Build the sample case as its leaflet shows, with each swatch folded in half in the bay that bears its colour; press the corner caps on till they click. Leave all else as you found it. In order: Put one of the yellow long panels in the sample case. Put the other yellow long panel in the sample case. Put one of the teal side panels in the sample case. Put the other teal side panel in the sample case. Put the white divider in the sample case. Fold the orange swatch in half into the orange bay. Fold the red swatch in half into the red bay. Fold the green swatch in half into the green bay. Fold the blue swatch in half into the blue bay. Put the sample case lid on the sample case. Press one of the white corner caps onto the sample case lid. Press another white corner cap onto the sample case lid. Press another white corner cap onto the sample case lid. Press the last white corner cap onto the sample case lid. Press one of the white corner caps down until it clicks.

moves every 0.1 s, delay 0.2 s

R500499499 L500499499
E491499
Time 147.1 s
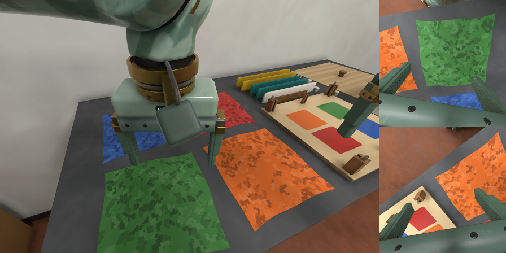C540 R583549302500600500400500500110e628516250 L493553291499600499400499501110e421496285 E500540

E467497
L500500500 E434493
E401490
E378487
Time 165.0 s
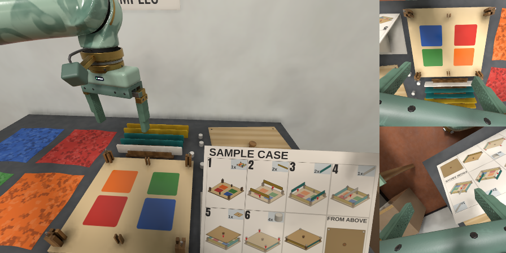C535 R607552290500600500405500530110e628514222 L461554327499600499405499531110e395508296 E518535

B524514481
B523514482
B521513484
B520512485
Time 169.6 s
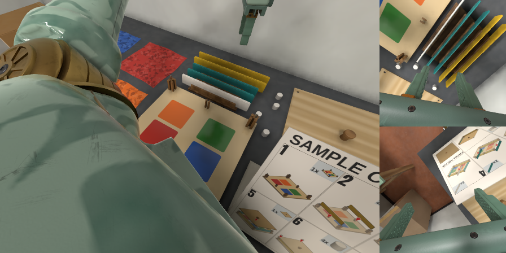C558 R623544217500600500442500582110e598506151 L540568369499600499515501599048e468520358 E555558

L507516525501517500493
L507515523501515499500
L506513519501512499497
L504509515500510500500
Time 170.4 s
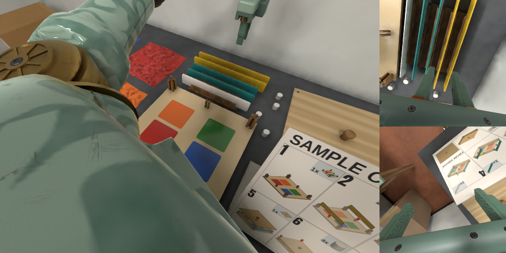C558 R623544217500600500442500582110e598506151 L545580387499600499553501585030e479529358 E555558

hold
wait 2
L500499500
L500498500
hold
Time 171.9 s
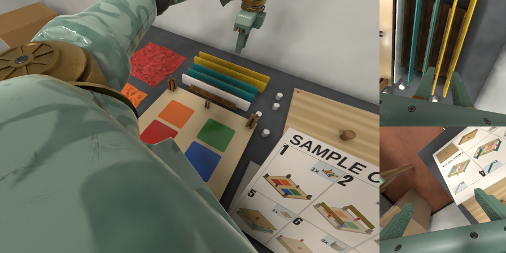C558 R623544217500600500442500582110e598506151 L546590387499600500554501584030e480534358 E555558

L500536499
L500534500
L500529500e504510498
L500522500
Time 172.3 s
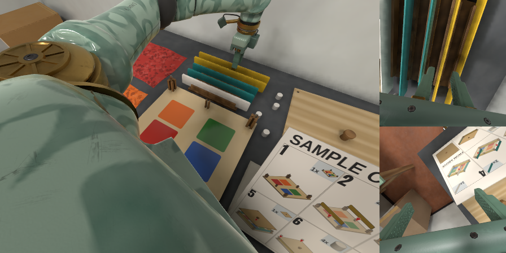C558 R623544217500600500442500582110e598506151 L546606386499600500554501584030e481541357 E555558

L499515499
L499508499
hold
hold
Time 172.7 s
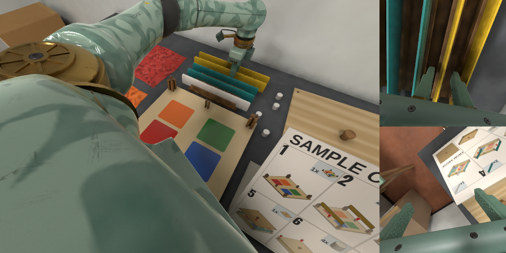C558 R623544217500600500442500582110e598506151 L546616386499600500555501584030e482545356 E555558

hold
L499499500500500500470
hold
L500500500
L500500500
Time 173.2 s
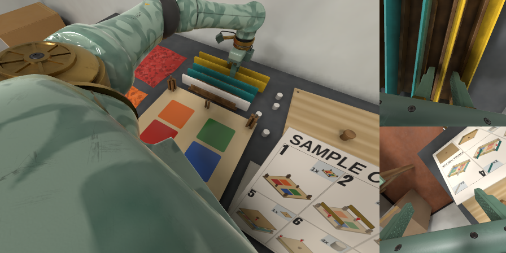C558 R623544217500600500442500582110e598506151 L546617386499600500555501584016e482546356 E555558

hold
hold
L500492500
L500484500
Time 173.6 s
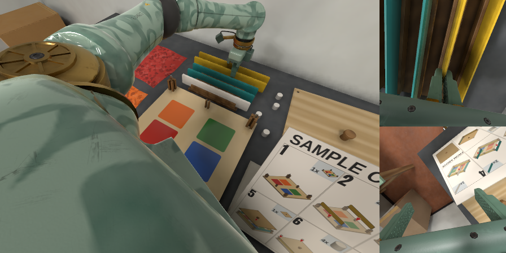C558 R623544217500600500442500582110e598506151 L546617386499600500555501584005e483546356 E555558

L500474500
L500466500
L499462499
L498462496
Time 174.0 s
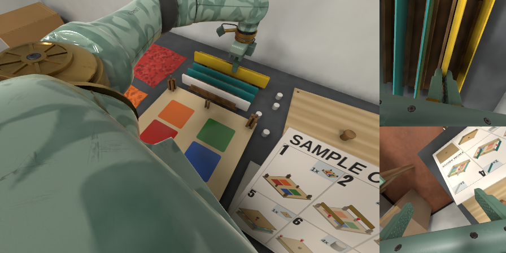C558 R623544217500600500442500582110e598506151 L546609386499600500555501584005e482543357 E555558

L492472487
L487483476
L482492469500500500500
L481497466
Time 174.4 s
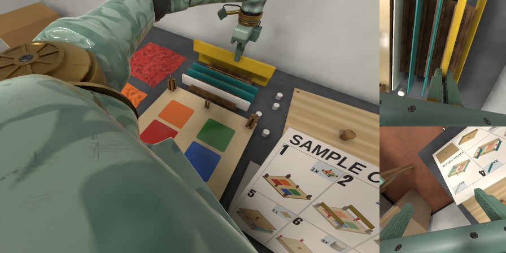C558 R623544217500600500442500582110e598506151 L544595382499600500554500584005e477536358 E555558

L481500465
L481500465
L481500464
L481499464500501500500e480495499
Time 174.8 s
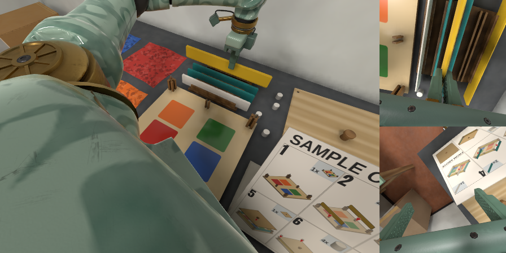C558 R623544217500600500442500582110e598506151 L536594368499600501554500584005e466535359 E555558

L481499465
L481500466
L484505470
L488509477
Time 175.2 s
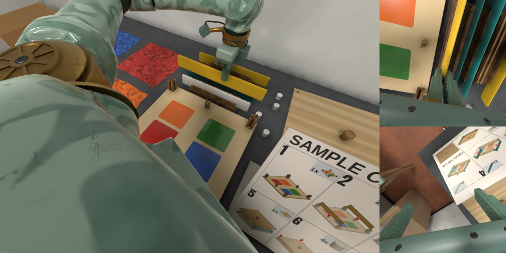C558 R623545217500600500442500582110e598506151 L529594354500600501555499583005e457534359 E555558

L493513487
L497513495
L499508499
hold
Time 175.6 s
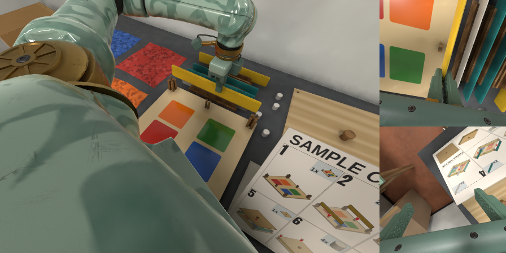C558 R623545217500600500442500582110e598506151 L524598346499600501555500583005e453535359 E555558

hold
hold
L500501500
L499503500500499500500
L498504500
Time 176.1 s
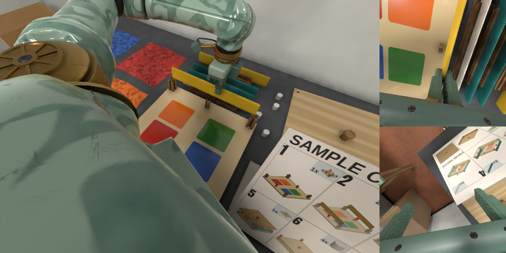C558 R623545217500600500442500582110e598506151 L524600346499600501555500583005e453536359 E555558

L498505500501499499500
L499506499
L499507499
L500506500
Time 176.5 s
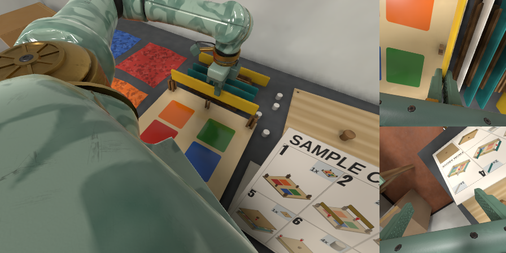C558 R623545217500600500442500582110e598506151 L524602346500600501554499584005e453537359 E555558

L500505500
L499504500
L499503500
hold
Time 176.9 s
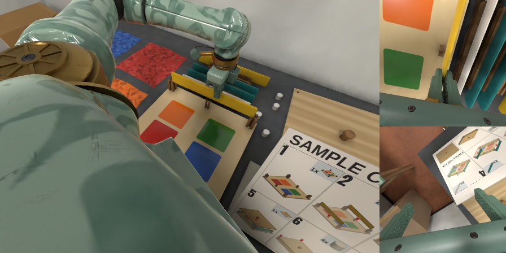C558 R623545217500600500442500582110e598506151 L524605346500600501554499584005e453538359 E555558

hold
hold
hold
L500501500
L500503500
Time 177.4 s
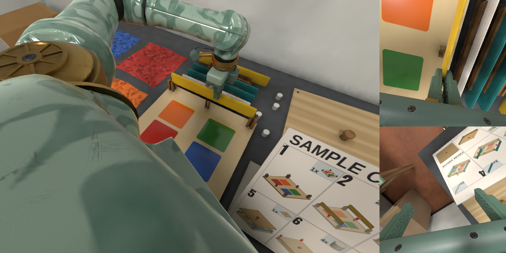C558 R623545217500600500442500582110e598506151 L523605346500600501554499584005e453538359 E555558

L500505500
L500507500
L500509500
L500509500
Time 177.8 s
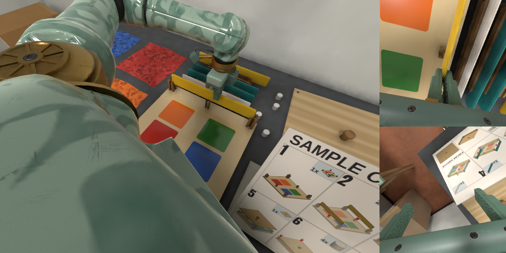C558 R623545217500600500442500582110e598506151 L523607346500600501554499584005e453538359 E555558

L500509500
L500509499
L500509499
L500508500
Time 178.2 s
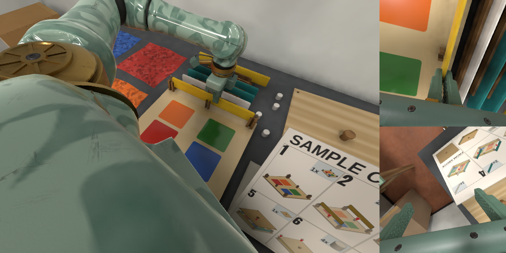C558 R623545217500600500442500582110e598506151 L524611346500600501554499584005e454540359 E555558

L500508500
L500507500500500501500
L500505500
L500503499500500500500
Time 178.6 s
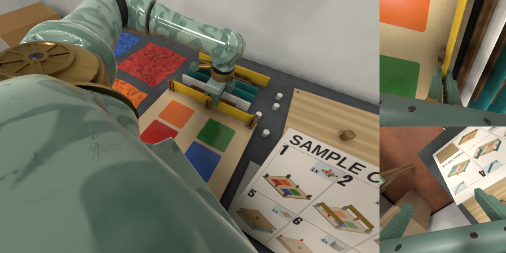C558 R623545217500600500442500582110e598506151 L523615346500600501554499584005e454542359 E555558

L500502499
hold
hold
L500502500500500500525
hold
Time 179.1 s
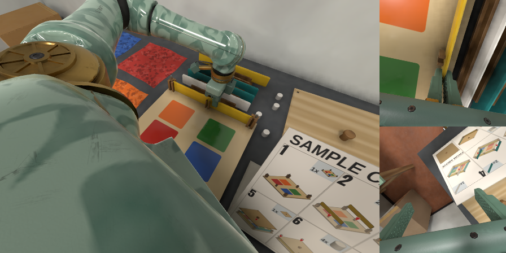C558 R623545217500600500442500582110e598506151 L524616346500600501554499584005e455542359 E555558

hold
L499500499
hold
hold
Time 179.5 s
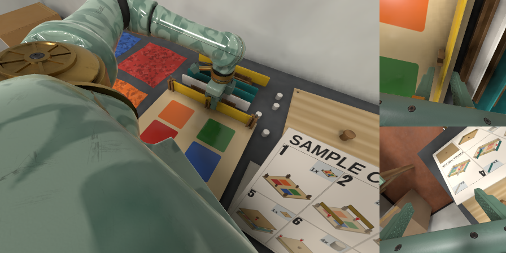C558 R623545217500600500442500582110e598506151 L524617346500600501554499584030e455542359 E555558

hold
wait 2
L500491500
L500481501
L502472504
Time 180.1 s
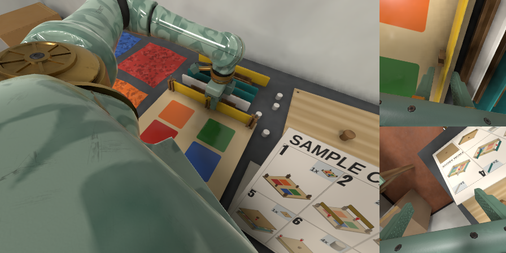C558 R623545217500600500442500582110e598506151 L523617346500600501554499584030e455542359 E555558

L505468509
L512477521
L519490532499500500500
L522497538e521497502
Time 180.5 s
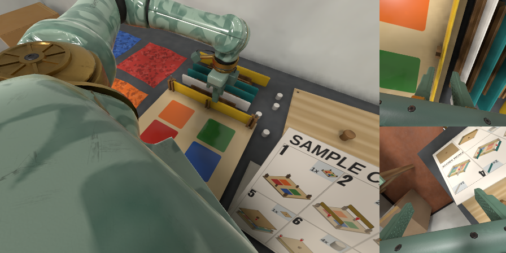C558 R623545217500600500442500582110e598506151 L525606348500600501554499584030e454539359 E555558

L522499539
L522499539
L522499539500501500500
L522499540
